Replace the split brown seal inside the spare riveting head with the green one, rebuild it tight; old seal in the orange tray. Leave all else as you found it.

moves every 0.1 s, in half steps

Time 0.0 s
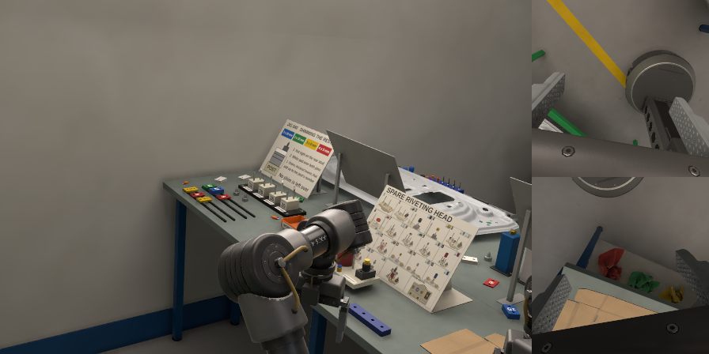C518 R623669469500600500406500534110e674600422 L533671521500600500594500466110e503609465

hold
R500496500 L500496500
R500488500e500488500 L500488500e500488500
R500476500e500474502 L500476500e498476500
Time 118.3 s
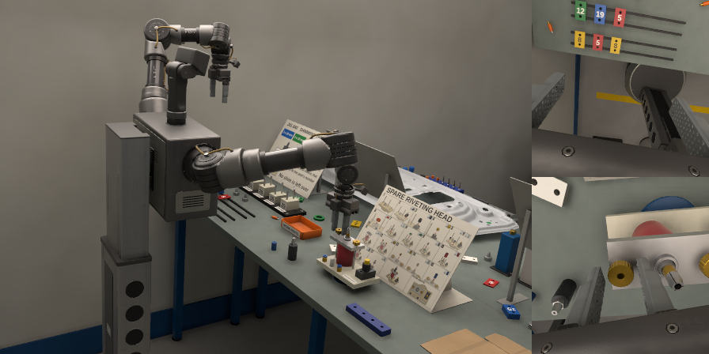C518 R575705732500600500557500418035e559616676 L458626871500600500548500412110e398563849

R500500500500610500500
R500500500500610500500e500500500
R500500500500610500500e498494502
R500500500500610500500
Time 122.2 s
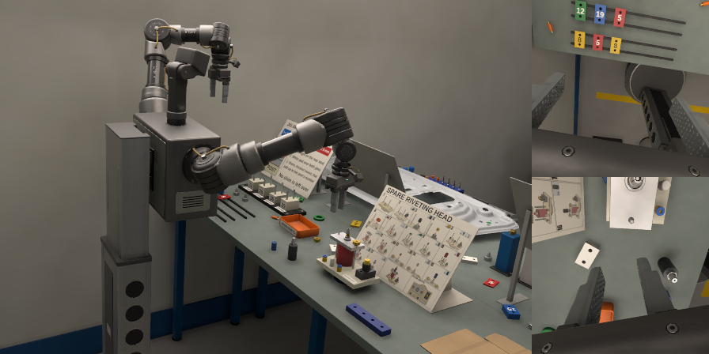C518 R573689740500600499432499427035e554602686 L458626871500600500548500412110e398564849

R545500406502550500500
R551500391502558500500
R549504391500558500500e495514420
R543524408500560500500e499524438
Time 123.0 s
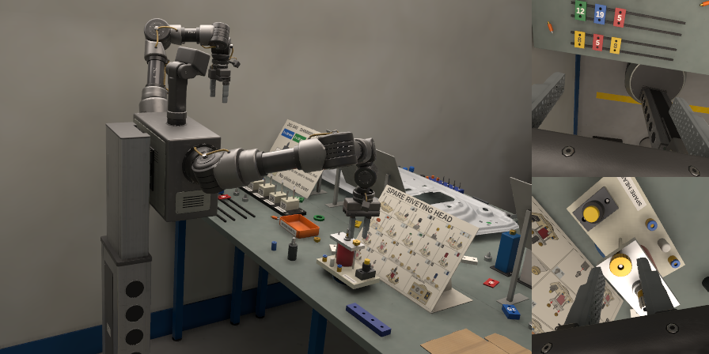C518 R588701712499600501401500483035e556613662 L458626871500600500548500412110e398563849

R498546500
R498528500
R500510500500500498479
hold
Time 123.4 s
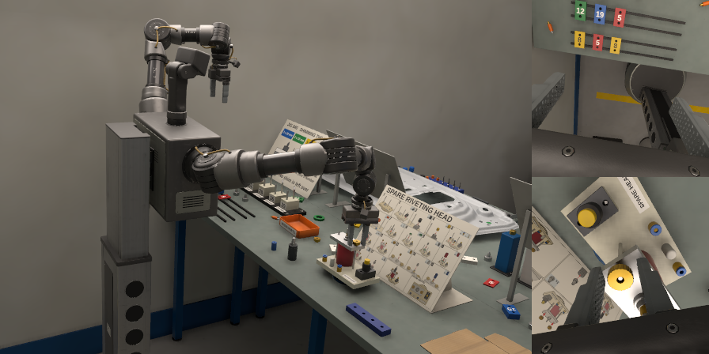C518 R587706712500600500401500483035e557617662 L458626871500600500548500412110e398563849

hold
hold
hold
hold
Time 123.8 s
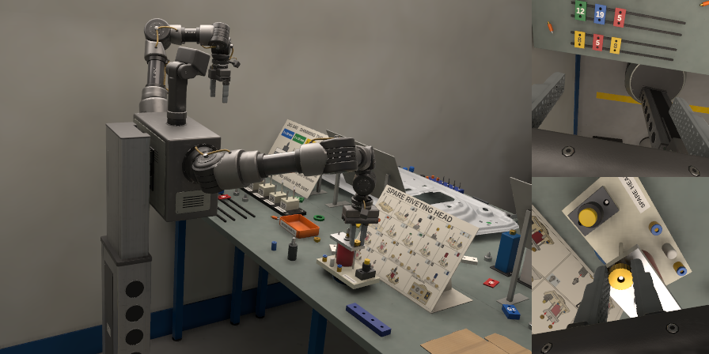C518 R587706712500600500401501483023e557617662 L458626871500600500548500412110e398563849

R498500500
hold
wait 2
R498500500500452502500
R498500500500402500500e497484508
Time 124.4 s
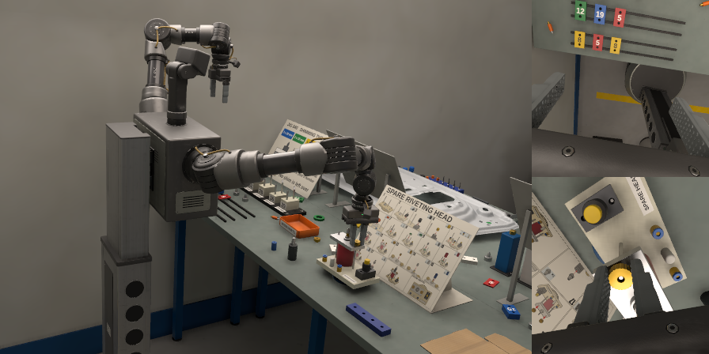C518 R588706712500600501407500462023e557617662 L458626871500600500548500412110e398563849

R498500500500378500500
R496500500498376500500e498494504
R496500498498374500500
R496500498500372500500
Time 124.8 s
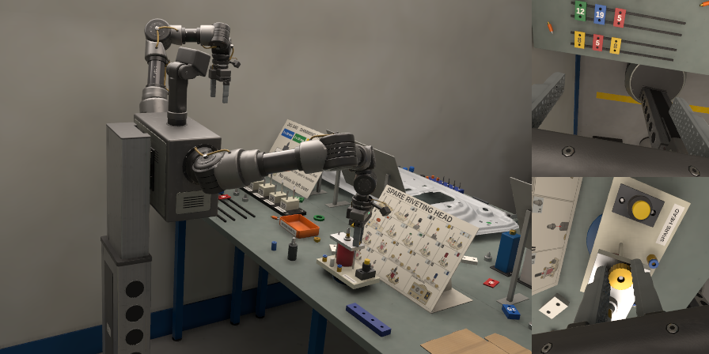C518 R588706712500600500469500405023e557615663 L458626871500600500548500412110e398564849

R494500499500372500500e500500498
R494500497500374500500
R493500495500374500500e502506498
R493500495500376500500
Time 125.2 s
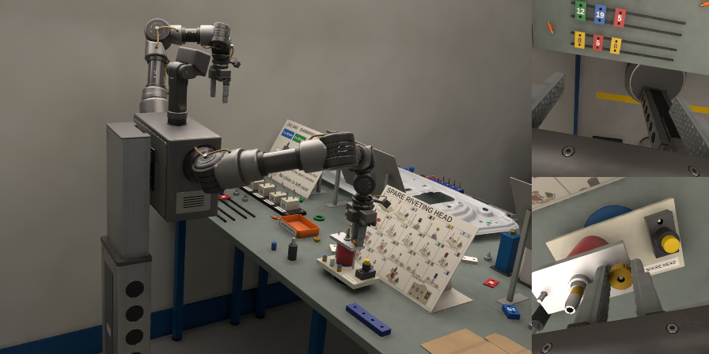C518 R588706713500600501554500416023e557614664 L458626871500600500548500412110e398564849

R495500493498376500500
R495500493498372500500e500502496
R497500490498374500500e500502496
R497500490498374500500e500502496
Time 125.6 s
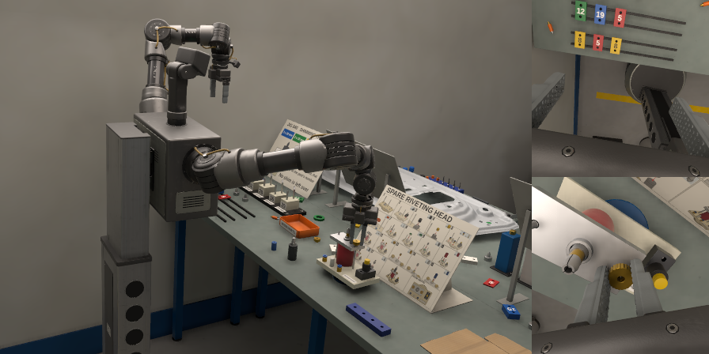C518 R587706713500600501599500489023e557614664 L458626871500600500548500412110e398564849

R499500490498376498500e500502498
R499500490498376498500
R501500490500376498500
R501500490500382498512e500498500
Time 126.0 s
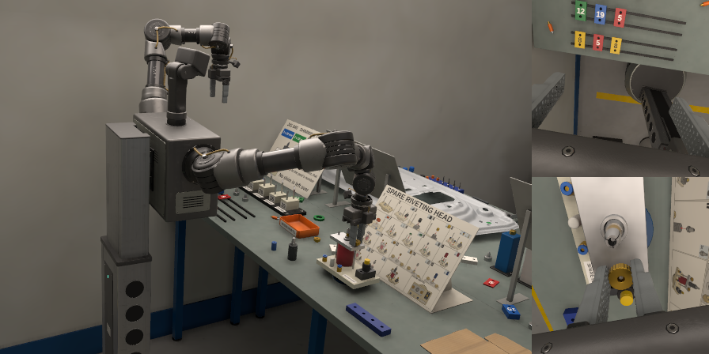C518 R587706713500600501579500561023e556614664 L458626871500600500548500412110e398564849

R503500490498424498500e502504496
R503500492498468498500
hold
R500498502500508500500
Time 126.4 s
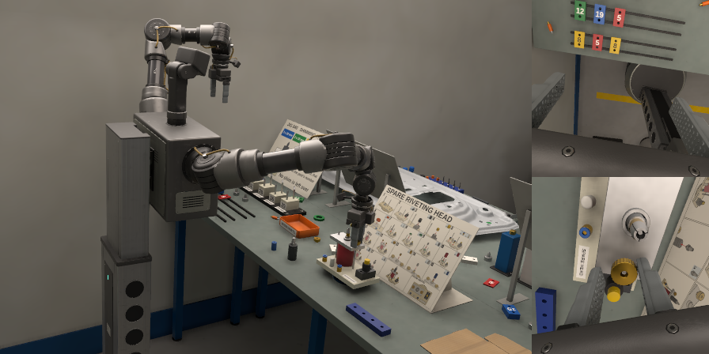C518 R587706711500600500554500584035e556614663 L458626870500600500547500412110e398563849

R500498502500548500500
R500498502500590500500 L498500502
R500500500500614500500
R500502498500620500500
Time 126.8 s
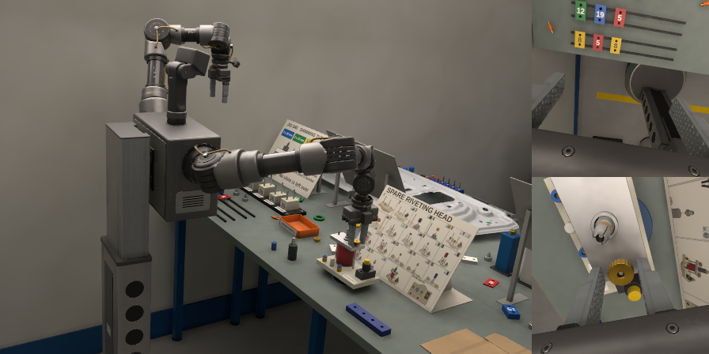C518 R587706712500600500589500546035e557617662 L458626871500600500548500412110e398563849

R500500498500620500500
R500500500500620500500e502512496 L500500500
R500500502500620500500e498494502
R498500500500620500500
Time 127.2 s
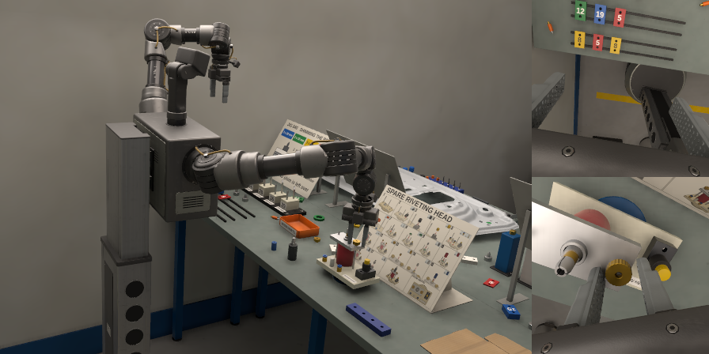C518 R587706712500600500589500454035e557619662 L458626871500600500548500412110e398564849

R500498500500618500500
R500500500500620500500e500498500
R500500500500620500500
R498500500500620500500e500500502
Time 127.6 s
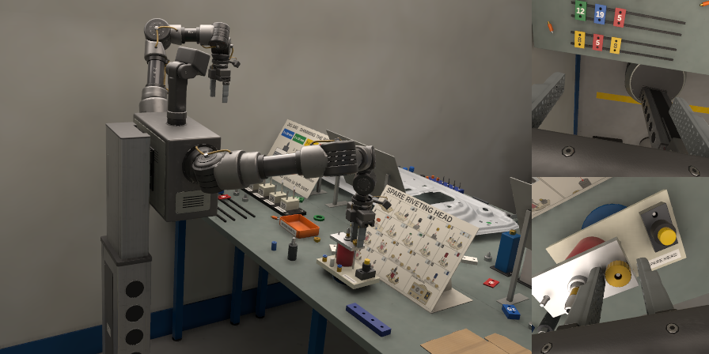C518 R587706712500600500525500403035e557619662 L458626871500600500548500412110e398563849

R498500500500620500500e498494502
R500500500500620500500
R500498500500618500500e502506500
R500500500500620500500e500498502
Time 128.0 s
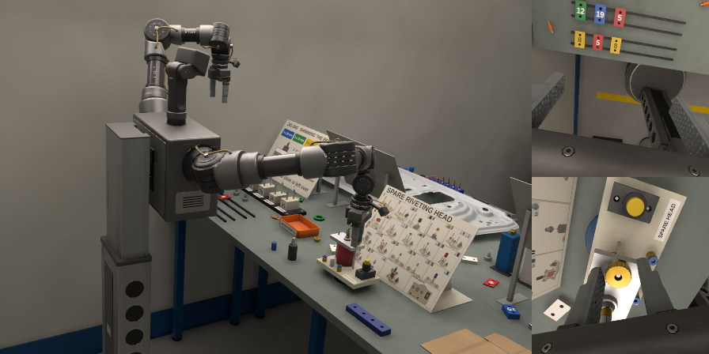C518 R587706712500600500453500412035e557619661 L458626871500600500548500412110e398564849

R500500500500620500500e498492504
R500500500500618500500
R500500500500618500500e500500500
R500500500500620500500e500496502
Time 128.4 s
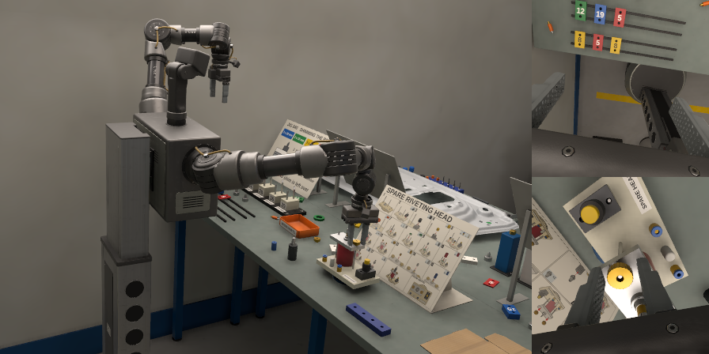C518 R587706712500600500403500476035e557619662 L458626871500600500548500412110e398564849

R500500500500620502500
R500500500500620502500e500502500
R500500500500620500500e498494500
R500498500500620500500
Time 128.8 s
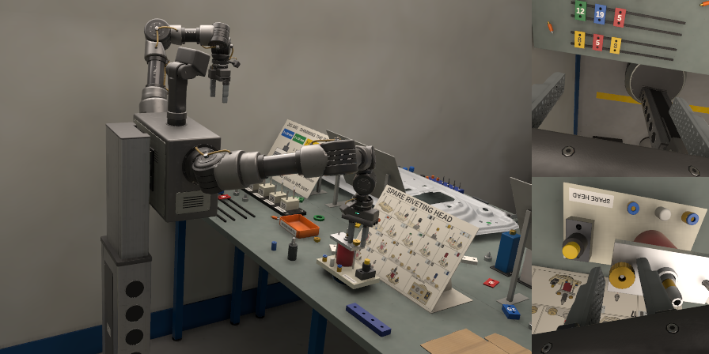C518 R587706712500600500424500565035e557618662 L458626871500600500548500412110e398564849

R498498502500618500500
R500500500500612500483e500498500
R500502500500574500500
R500500500500530500500
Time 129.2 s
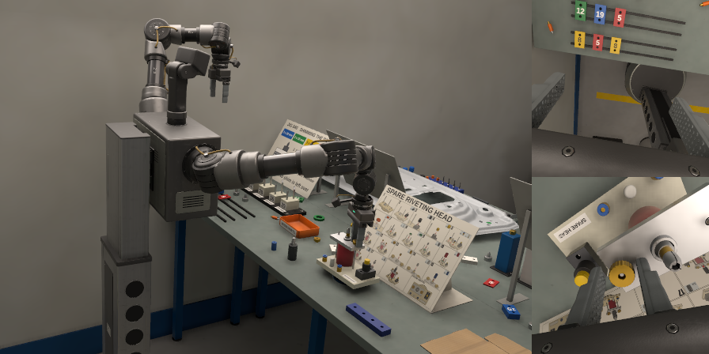C518 R587706712500600500478500598026e558618662 L458626871500600500548500412110e398563849

hold
hold
hold
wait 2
R500498498500454500500
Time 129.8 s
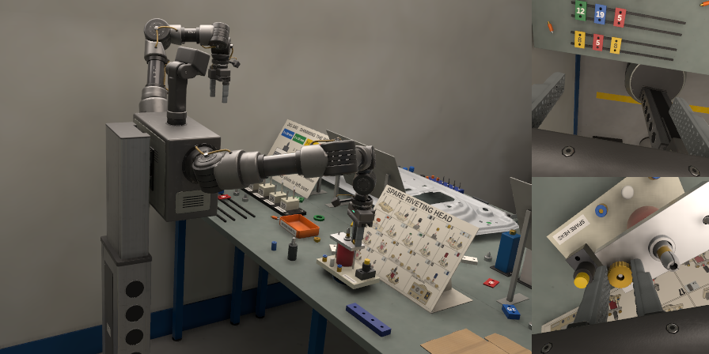C518 R587706712500600500479500598023e558619662 L458626871500600500548500412110e398563849

R500498498500406500500e497484504
R500498498500382500500
R500498498500380500500
R500498498500380500500e495480505
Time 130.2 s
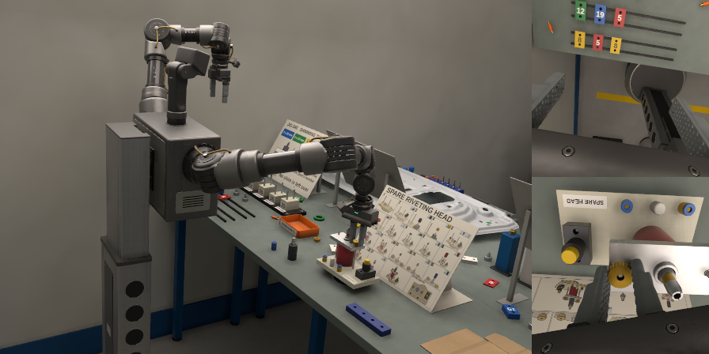C518 R587706712500600500419500559023e557616663 L458626871500600500548500412110e398563849

R500498498500380500500
R500498498500380500500e498496500
R500498498500380500500
R500498498500382500500e500502496
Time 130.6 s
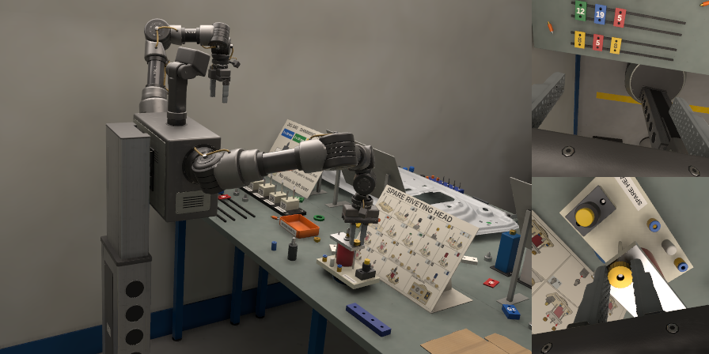C518 R587706712500600500403500477023e557614664 L458626871500600500548500412110e398564849

R500498498500382500500
R500498498502382500500
R500498498502382500500e500502496
R498498498500380500500
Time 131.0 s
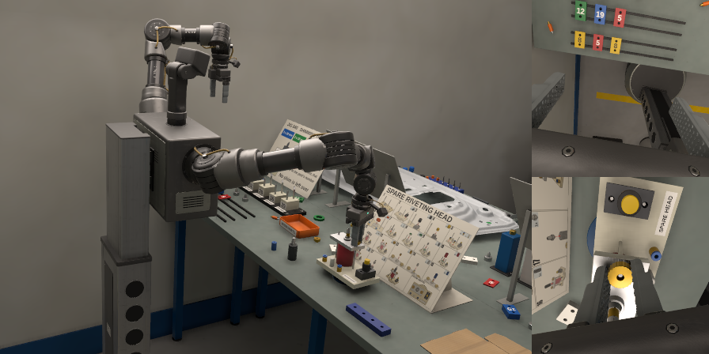C518 R587706712500600500451500413023e556614664 L458626871500600500548500412110e398564849

R498498498500380498500
R498498498500380500500e500502496
R498498498500380500500
R498498498500382500500
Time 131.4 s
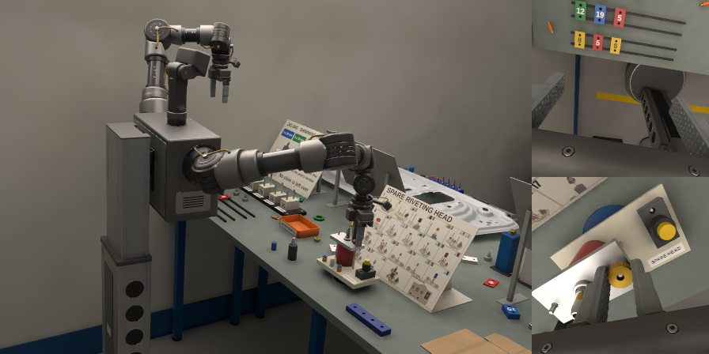C518 R587706712500600500533500406023e556614664 L458626871500600500548500412110e398564849

R498498498500382500500e500500498
R498498496500380500500
R500498496500380500500e502504496
R500498496500382500500
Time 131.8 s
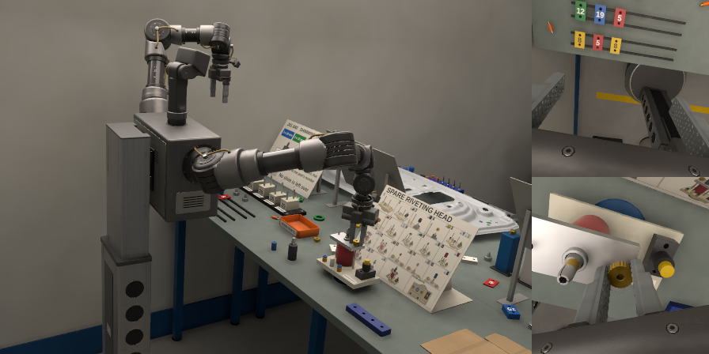C518 R587706712500600500588500453023e556614664 L458626871500600500548500412110e398564849

R500498496500382500500
R500498496500380500500e500502498
R500498496500380500500
R500498496500380500500
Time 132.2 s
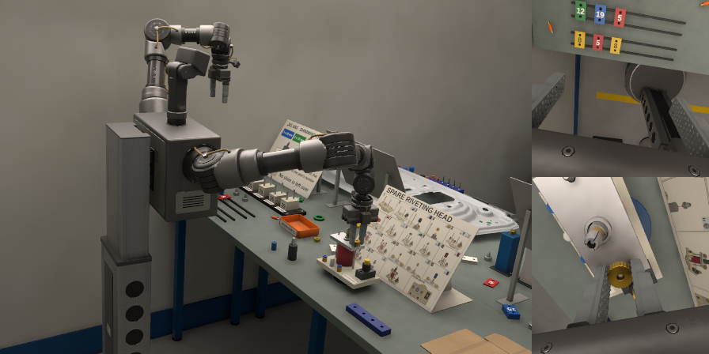C518 R587706712500600500594500534023e557614664 L458626871500600500548500412110e398564849

R500498496500388500512
R500498496500428500500
R500498498500470500500
hold
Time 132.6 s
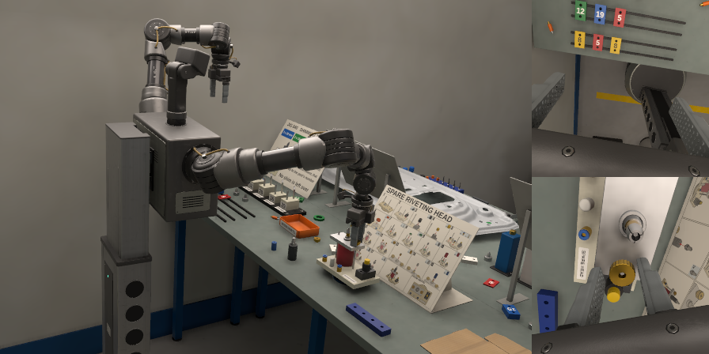C518 R587706712500600500555500584035e556612664 L458626871500600500548500412110e398563849

R500500502500508500500
R500500502500548500500
R500500500500590500500
R500500500500614500500
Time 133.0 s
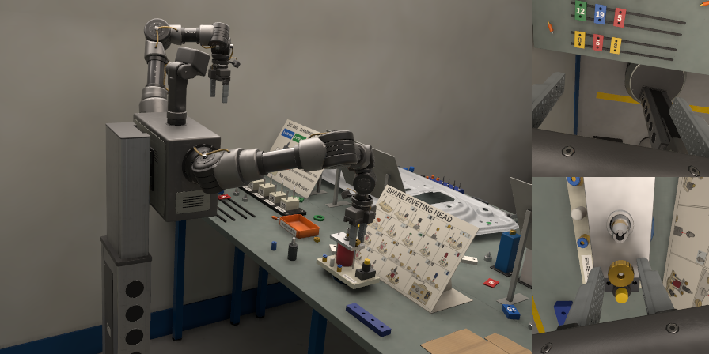C518 R587706712500600500571500570035e556614664 L458626871500600500548500412110e398564849

R500500498500618500500
R500500498500620500500e501510494
R500500500500620500500
R500498502500620500500
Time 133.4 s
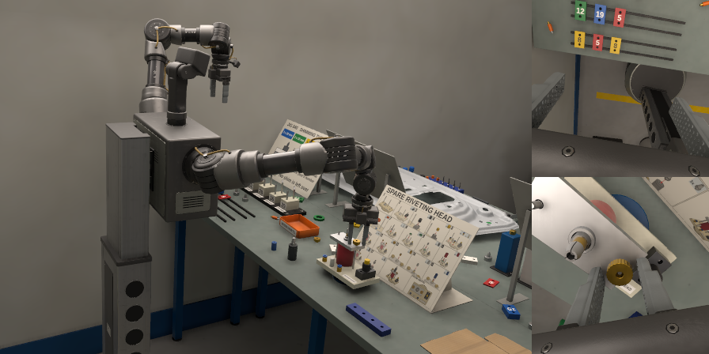C518 R587706712500600500600500494035e557617662 L458626871500600500548500412110e398564849

R500500500500620500500
R500500498500620500500e500500500
R500500500500620500500
R498498500500618500500e500500500
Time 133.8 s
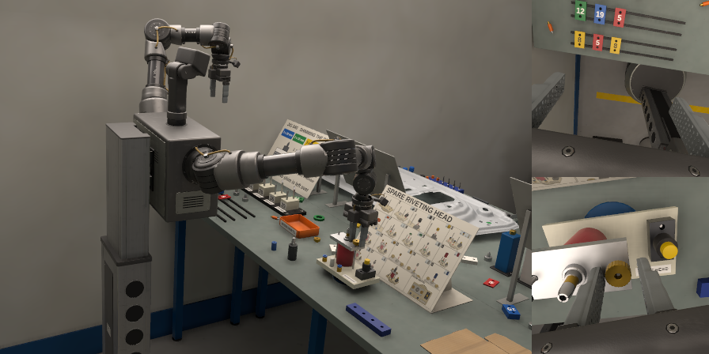C518 R588705712500600500553500415035e557618662 L458626871500600500548500412110e398564849

R498500500500620500500e500498502
R500500500500618500500
R500500500500618500500e502506502
R500500500500620500500e500498504
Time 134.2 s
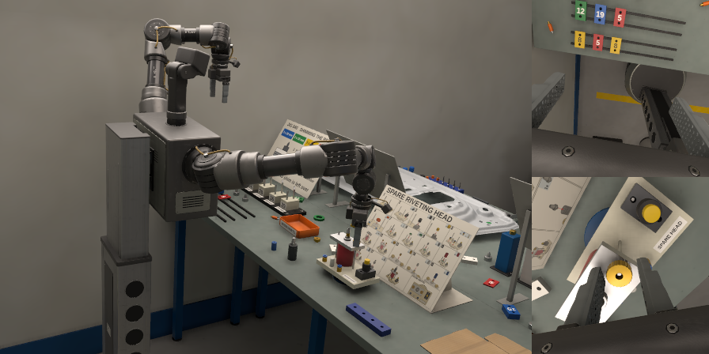C518 R587706712500600500471500404035e557619662 L458626871500600500548500412110e398564849

R500500500500618500500e498492504
R500500500500618500500
R500500500500620502500e500502500
R500500500500618502500e500496502
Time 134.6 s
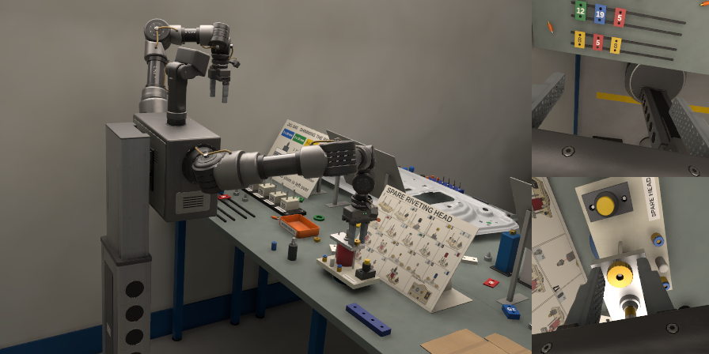C518 R587706712500600500409500458035e557619662 L458626871500600500548500412110e398564849

R500500500500618500500
R500500500500620500500e500498500
R500500498500620500500e498496500
R500498500500618500500
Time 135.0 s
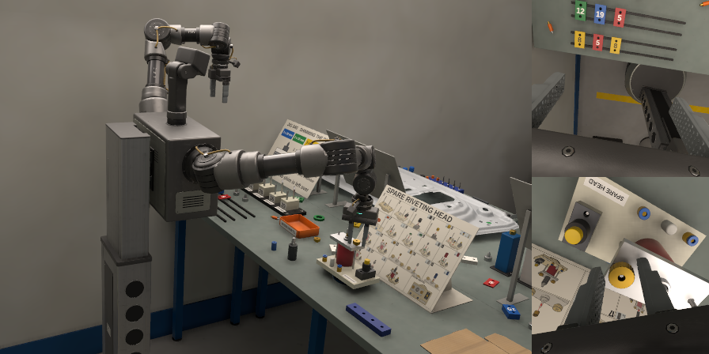C518 R587706712500600500405500530035e557618662 L458626871500600500548500412110e398563849

R498498500500620500500e500502500
R500500500500620500500e500498500
R500500500500612500483
R500500500500574500500
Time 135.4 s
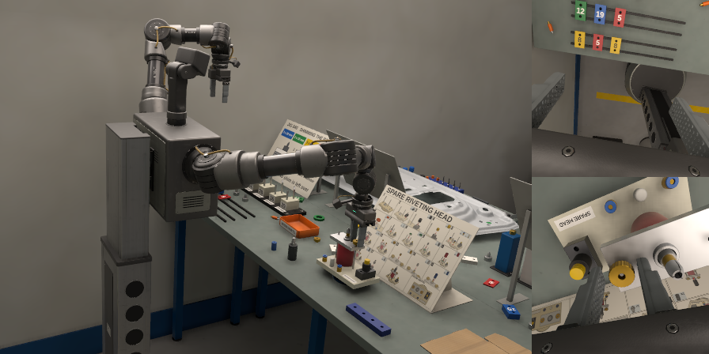C518 R587706712500600500467500595035e558619662 L458626871500600500548500412110e398563849

hold
hold
R500500498500500500500
hold
hold
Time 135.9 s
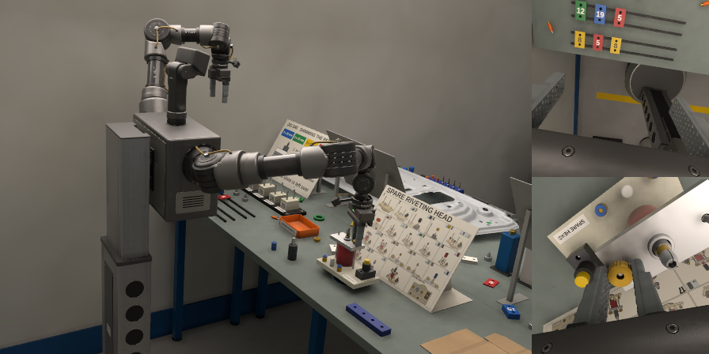C518 R587706712500600500480500598024e558620662 L458626871500600500548500412110e398563849

hold
R500500498500454500500e496486500
R500500498500406500500
R500500498500382500500
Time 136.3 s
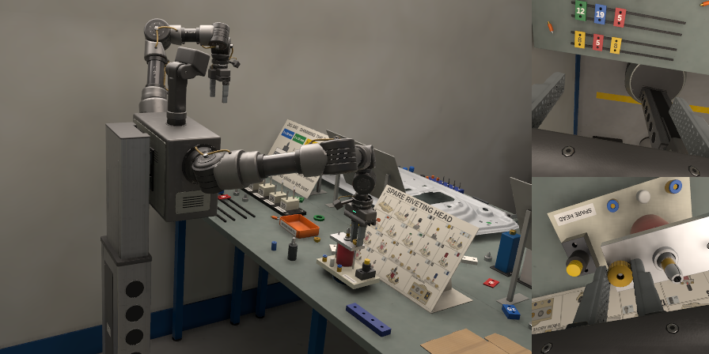C518 R587706712500600501442500582024e557618662 L458626871500600500548500412110e398564849

R500500498500380500500
R500500498500380500500e497482508
R500500500500380498500
R500500500500380498500
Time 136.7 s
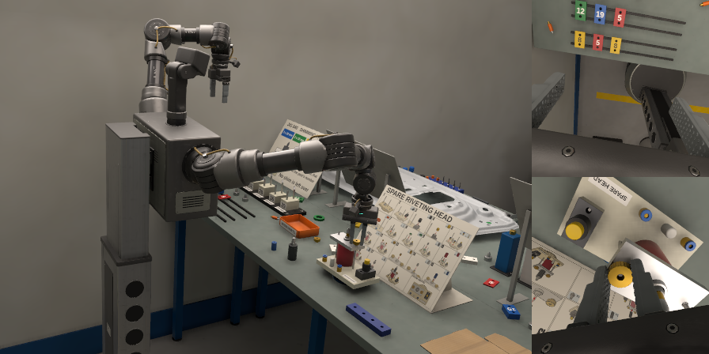C518 R587706712500600501401500510023e557615663 L458626871500600500548500412110e398563849

R500500500500380498500e498494502
R500500500500382500500
R500500498500382500500e500502500
R498500498500380498500
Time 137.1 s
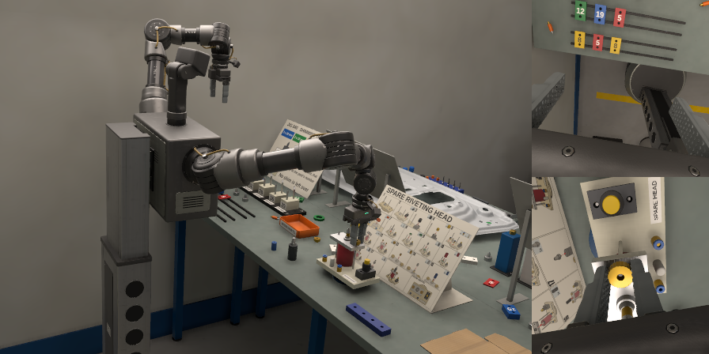C518 R587705712500600500426500433023e556614664 L458626871500600500548500412110e398564849

R498500498500382498500
R498500498500380500500e502504498
R498500498500380500500
R498500498500380500500
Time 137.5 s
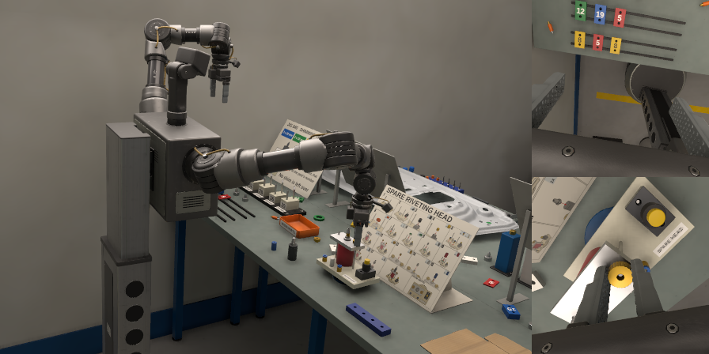C518 R588705712500600500502500400023e556614664 L458626871500600500548500412110e398563849

R498500498500380500500e500502498
R498500498500382500500
R498500498500382500500e502506500
R498500496500382500500
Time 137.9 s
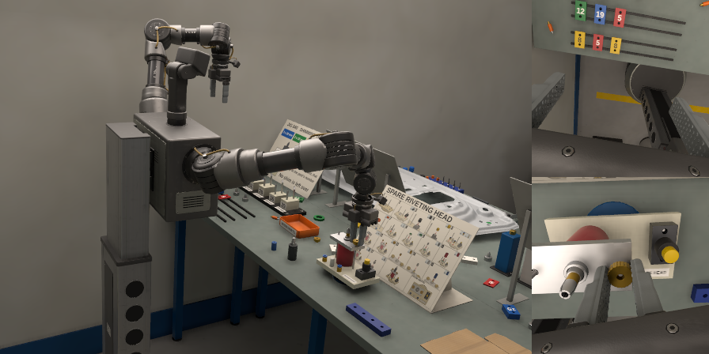C518 R587705712500600500576500434023e556614664 L458626871500600500548500412110e398564849

R498500496500378500500
R498500496500380500500e500502498
R500500496500382498500
R500500496500382498500
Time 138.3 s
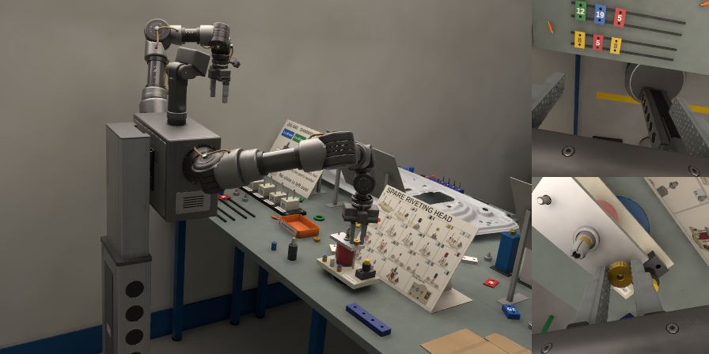C518 R587705713500600501599500513023e556614664 L458626871500600500548500412110e398564849

R500500496500382498500e502504498
R500500496500380500500
R500500496500390500512
R500500496500428500500
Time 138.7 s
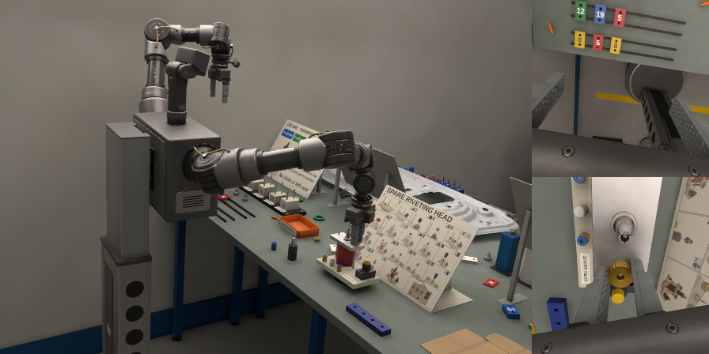C518 R587705712500600501560500580023e556613664 L458626871500600500548500412110e398563849

R502500496500470500500
hold
R500498500500508500500
R500498502500548500500
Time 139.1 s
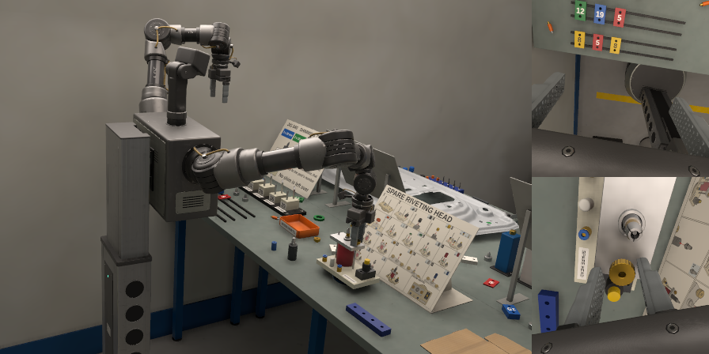C518 R587705712499600500556500583035e556613664 L458626871500600500548500412110e398563849

R500500502500590500500
R500500500500614500500
R500500498500618500500
R500500498500620500500
